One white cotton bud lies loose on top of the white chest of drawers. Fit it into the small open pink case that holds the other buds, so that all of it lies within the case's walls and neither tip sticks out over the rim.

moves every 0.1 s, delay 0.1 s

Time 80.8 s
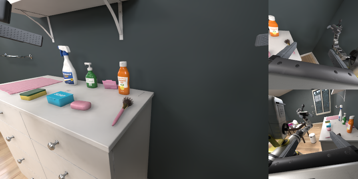C520 R556499292402512514515500599110e612554247 L462496295587529539545483412110e390545295

hold
R500498500 L500498500
R500493500e500493500 L500493500e500493500
R500486500e500485500 L500486500e501486501
R500479500e500479500 L500479500e500479500
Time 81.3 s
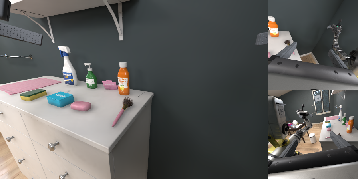C520 R556498292402512514515500599110e612555247 L462496295587529539545483412110e389546295

R500475500e500476501 L500475500e497475496
R500475500e500476502 L500475500e496475494
R500481500e500482500 L500481500e498481497
R500483500e500483500 L500483500e500483500
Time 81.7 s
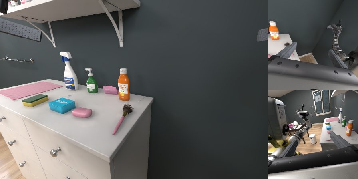C520 R556496292402512514515500599110e612553248 L462494295587529539545483412110e388544293

R500483500e500483500 L500483500e501483501
R500483500e500483500 L500483500e500483500
R500484500e500484500 L500484500e500484501
R500484500e500485500 L500484500e501484501
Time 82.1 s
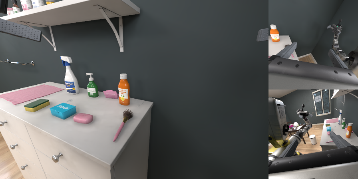C520 R556497292402512514515500599110e612553248 L462494296587529539545483412110e388544293

R500485500e500485500 L500485500e500485500
R500486500e500486500 L500485500e500485500
R500486500e500486499 L500486500e500485501
R500484500e500484500 L500484500e500484501
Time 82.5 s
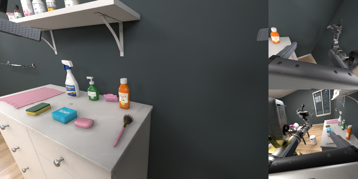C520 R556497292402512514515500599110e612553248 L462494295587529539545483412110e388544293

R500484500e500484500 L500484500e501484501
R500488500e500487499 L500488500e503488505
R500494500e500493498 L500494500e506494508
hold
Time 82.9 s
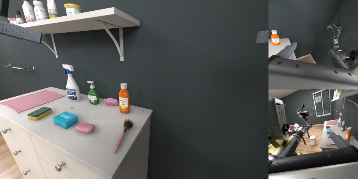C520 R556498292402512514514500599110e612554248 L462496295587529539545483412110e389545294

hold
hold
hold
L499504512501500503493
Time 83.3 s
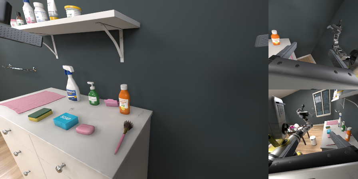C520 R556499292402512515515500599110e612555247 L462497295587529539545483412110e390545295

L498509526503500507487
L497514539505500510500
L497518547506500511493
L496520551505500512500
